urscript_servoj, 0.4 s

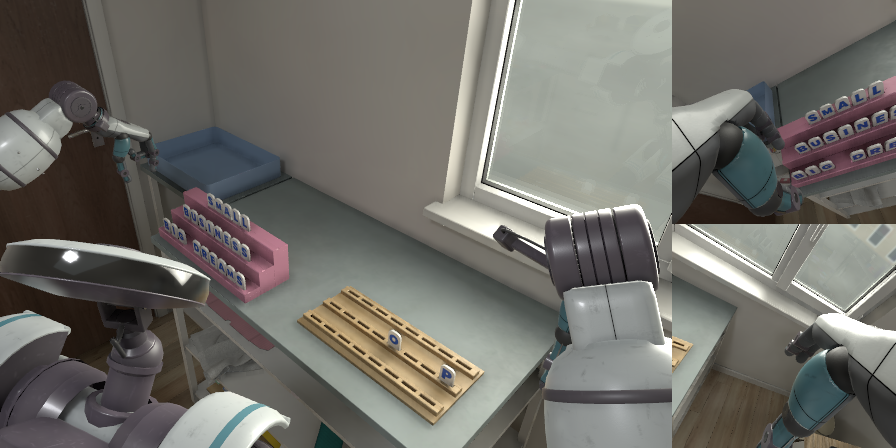R joints 110 107 -20 119 95 -108 43, 379 -579 1248, 1 0 -100, 87 -50 1, 119, tips 21 -14 152, 30 130 154, 6 130 155. L joints 137 76 -72 94 90 -81 9, 733 521 1115, 1 -1 -100, -98 19 -1, 38, tips 21 -18 153, 22 -98 155, 8 -55 92. Torso joints 280. Camera -183 -473 1738, 77 34 -53, 41 -91 1
servoj([1.9277, 1.8730, -0.3560, 2.0754, 1.6639, -1.8819, 0.7422]) # right
rq_move(0) # right
set_thumb([0.021, -0.014, 0.152]) # right
set_index([0.030, 0.130, 0.154]) # right
set_middle([0.006, 0.130, 0.155]) # right
servoj([2.3903, 1.3229, -1.2615, 1.6466, 1.5689, -1.4063, 0.1545]) # left
rq_move(173) # left
set_thumb([0.021, -0.018, 0.153]) # left
set_index([0.022, -0.098, 0.155]) # left
set_middle([0.008, -0.055, 0.092]) # left
set_torso([0.280])

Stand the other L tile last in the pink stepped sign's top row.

servoj([1.9267, 1.8725, -0.3549, 2.0750, 1.6632, -1.8828, 0.7418]) # right
servoj([2.3980, 1.3297, -1.2638, 1.6307, 1.5743, -1.4206, 0.1301]) # left
rq_move(172) # left
set_thumb([0.021, -0.017, 0.153]) # left
